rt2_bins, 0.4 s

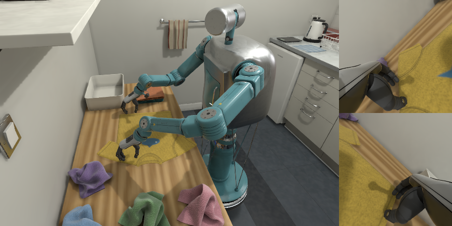R 589 -165 35, 0 0 -100, 100 -7 0, 41, tips 15 19 124, 21 75 125, 4 75 125. L 619 224 35, 0 0 -100, -100 7 0, 41, tips 15 -19 124, 21 -75 125, 4 -75 125. Base. Camera 584 962 772, -18 -81 -56, -98 21 0

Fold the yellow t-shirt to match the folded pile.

0 128 129 119 128 128 127 144 128 128 128 128 128 128 128 128 128 129 123 119 129 127 128 144 128 128 128 128 128 128 128 128 128 128 128 128
